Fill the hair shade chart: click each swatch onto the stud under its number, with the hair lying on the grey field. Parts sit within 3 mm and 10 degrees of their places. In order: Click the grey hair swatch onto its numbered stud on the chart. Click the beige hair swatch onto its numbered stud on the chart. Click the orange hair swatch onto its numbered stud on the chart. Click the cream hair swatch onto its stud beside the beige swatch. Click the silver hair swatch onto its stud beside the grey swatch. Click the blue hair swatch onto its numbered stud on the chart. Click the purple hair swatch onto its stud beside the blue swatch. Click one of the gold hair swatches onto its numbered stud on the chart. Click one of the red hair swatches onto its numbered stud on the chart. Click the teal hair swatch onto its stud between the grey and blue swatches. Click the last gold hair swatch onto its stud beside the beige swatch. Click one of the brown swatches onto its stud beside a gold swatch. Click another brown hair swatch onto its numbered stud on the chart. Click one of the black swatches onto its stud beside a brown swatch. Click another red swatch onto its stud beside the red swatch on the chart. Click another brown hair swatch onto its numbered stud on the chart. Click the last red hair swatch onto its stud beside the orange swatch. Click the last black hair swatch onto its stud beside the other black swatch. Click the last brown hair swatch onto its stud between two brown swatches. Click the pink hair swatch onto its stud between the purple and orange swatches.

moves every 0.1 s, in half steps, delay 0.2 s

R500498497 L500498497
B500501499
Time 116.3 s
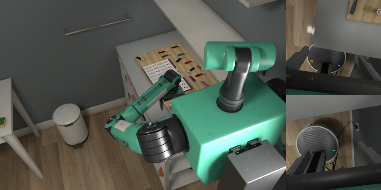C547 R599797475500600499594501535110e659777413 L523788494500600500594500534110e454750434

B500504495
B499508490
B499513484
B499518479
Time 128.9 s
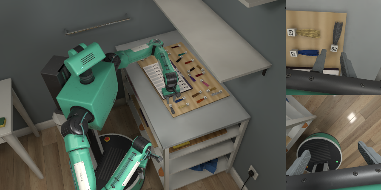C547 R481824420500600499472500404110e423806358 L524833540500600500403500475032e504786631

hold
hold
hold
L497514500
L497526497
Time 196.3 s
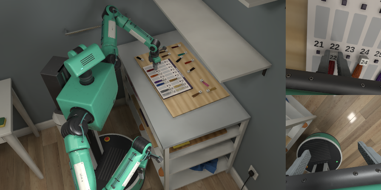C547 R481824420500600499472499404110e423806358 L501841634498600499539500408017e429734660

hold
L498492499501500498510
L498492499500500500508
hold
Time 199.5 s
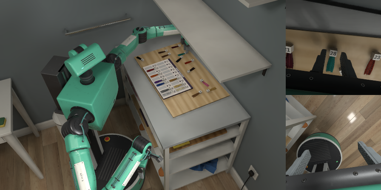C547 R481824420500600499472499404110e423806358 L566841680500600500530500405032e477775654

L497504497
hold
hold
hold
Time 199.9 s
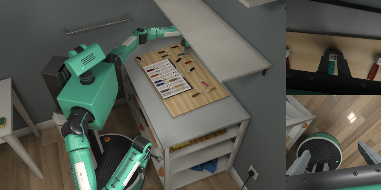C547 R481824420500600499472499404110e423806358 L566844680500600500530500405017e477776654

L498494499
L498490499
L497476500
L496462499
L494452492
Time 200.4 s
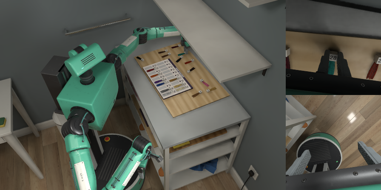C547 R481824420500600499472499404110e423806358 L566842680500600500530500405017e477775654

L490454481
L476468454
L462480424500498500500
L447490395
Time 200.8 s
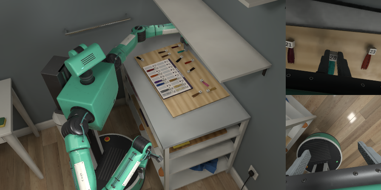C547 R481824420500600499472499404110e423806358 L565834677500600500530500405017e475773655

L439494377499496502500
L435498366
L433498362497496500500e467472511
L433500365e475488508
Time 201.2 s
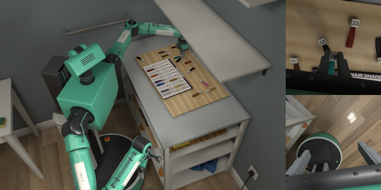C547 R481824420500600499472499404110e423806358 L552833650500600501533501405017e461760661

L434498364497498500500e485490503
L433498362497496503500e500498500
L432500364
L435500366499498502500
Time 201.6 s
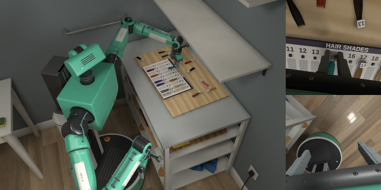C547 R481824420500600499472499404110e423806358 L538833622499600500535501406017e457758662

L435502369499496502500
L443506384
L455512407
L472512440
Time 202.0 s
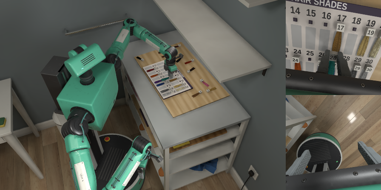C547 R481824420500600499472499404110e423806358 L526833597499600500537501407017e460761661

L483508470
L493504489
L497500497
L498498499500498500500
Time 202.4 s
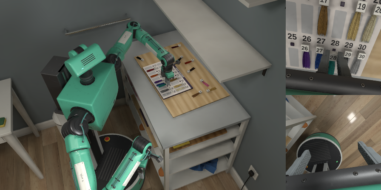C547 R481824420500600499472499404110e423806358 L521836586498600500537500407017e466766659

hold
hold
L502506501
L503512503
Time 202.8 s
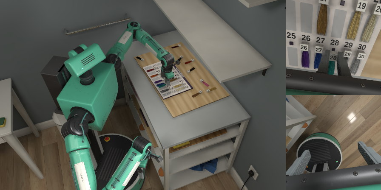C547 R481824420500600499472499404110e423806358 L521836586498600500538500407017e466766659

L503514503
L500514500
L498518499
L498520499
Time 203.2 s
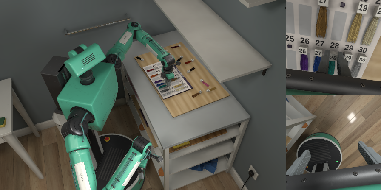C547 R481824420500600499472499404110e423806358 L522838587498600500538500407017e466767659

L499522502
L497528500
L497530500
L499526502
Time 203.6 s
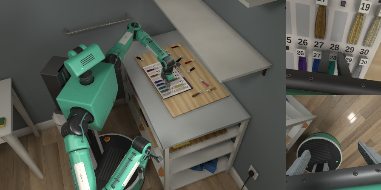C547 R481824420500600500472500404110e423806358 L522841586498600499538500407017e467768659

L499518502
L499506502
L499498502
L499494502
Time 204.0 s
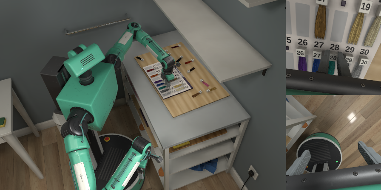C547 R481824420500600499472500404110e423807358 L522841586498600499538500407017e467768659

L500492500
hold
hold
L497492500
L497492500500500500510
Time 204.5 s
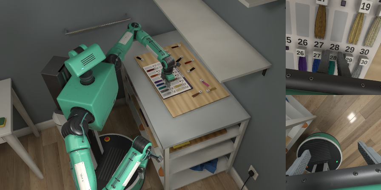C547 R481824420500600499472499404110e423806358 L522841586498600499538500408017e467768659

L497492500500502500508
L497492500
L498488499
L498478499
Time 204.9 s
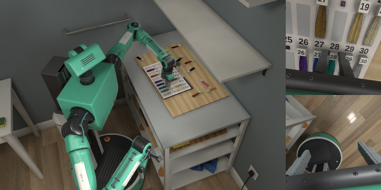C547 R481824420500600499472499404110e423806358 L522839587498600499537500407025e466767659

L504472498500498500500
L517472496500498500507
L547482487500498500500
L579494481500498500500e563550469
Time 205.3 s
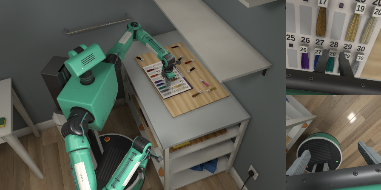C547 R481824420500600499472499404110e423806358 L524834586498600499538500408032e467767659

L611498474501496498500e585560452
L632498468501494498500
L637498464500494497500
L640498464500496497500
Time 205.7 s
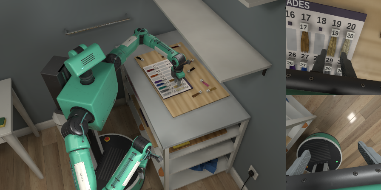C547 R481824420500600499472499404110e423806358 L546834581498600499541500409032e484779649

L642498465501496496500
L635500467503494497500
L620504470
L596508476500496497500e560504423
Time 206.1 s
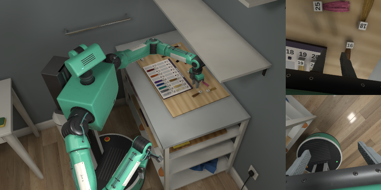C547 R481824420500600499472499404110e423806358 L577834574499600500544500410032e504789630

L558508487
L528506495
L510504501
hold
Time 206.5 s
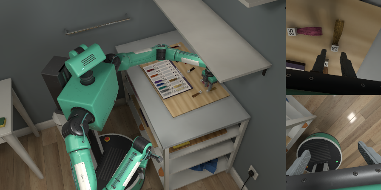C547 R481824420500600499472499404110e423806358 L592836570499600500546500411032e512789619

L500498500501500498500
L497498500
L497500500
L499508502
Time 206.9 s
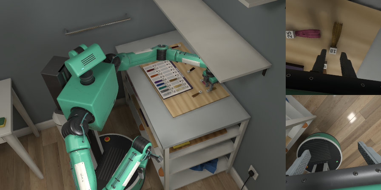C547 R481824420500600499472499404110e423806358 L592836570500600500546500411032e513789619

L499516502500502500500
L497526500
L497530500
L499524502
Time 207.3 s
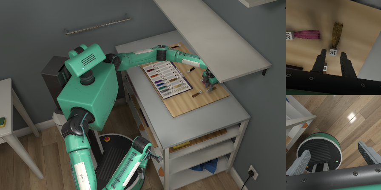C547 R481824420500600499472499404110e423806358 L592840570500600500545500411032e512791619

L499512502501500498468
L498504499
hold
hold
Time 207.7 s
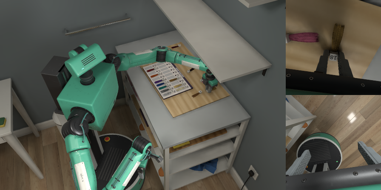C547 R481824420500600499472499404110e423806358 L592844571500600501545501411017e512792618

hold
L497496500
L497492500
L497476500
L497462500498502499500
L496454502498506499500
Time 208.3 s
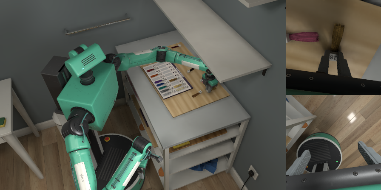C547 R481824420500600499472499404110e423806358 L592842570500600501545501411017e512791619

L492456504500512500500
L482468509500534500500
L470484517500556500500
L459492523500578500500e475486539
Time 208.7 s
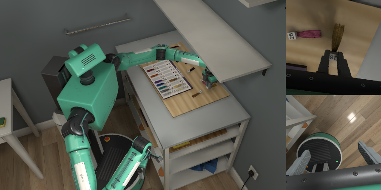C547 R481824420500600499472499404110e423806358 L591834571501600500538500407017e512789620

L451496527501592498500e470484545
L446498527500598500500e467484545
L446500527500600500500
L448498527500602500500
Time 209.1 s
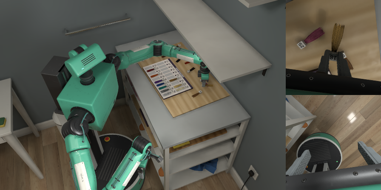C547 R481824420500600499472500404110e423806358 L582833576502600500479500402017e506786628

L448498527500602500500
L447498526500602500500
L446498527500600500500
L446496527500602500500
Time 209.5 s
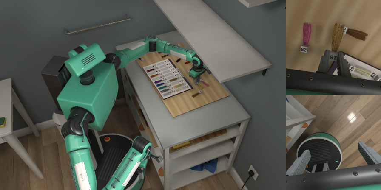C547 R481824420500600499472499404110e423806358 L571833582501600499417500443017e498783638

L448498527500600500500
L448498527500602500500
L447498529500600500500
L446498527500600500500
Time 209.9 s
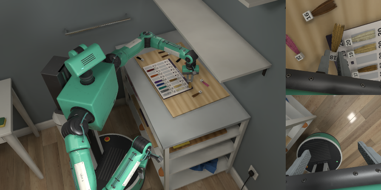C547 R481824420500600499472499404110e423806358 L560833588500600498401500516017e488779646

L450500526500596500500
L455506522500586500500
L465510517500568500500
L476512513500544500500
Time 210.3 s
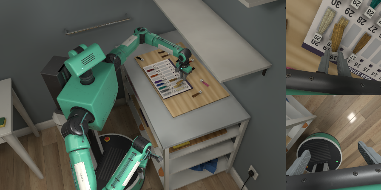C547 R481824420500600499472499404110e423806358 L548834594498600498442500582017e477773654

L488508505500524500500
L494504500
L497500500
hold
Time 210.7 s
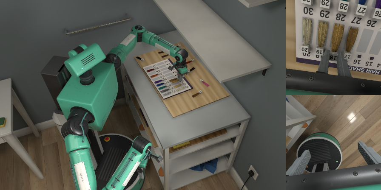C547 R481824420500600499472499404110e423806358 L545836596498600499462500592017e474772655

hold
L500504500
L502510501500498500500
L502512501
L499512502500498500500
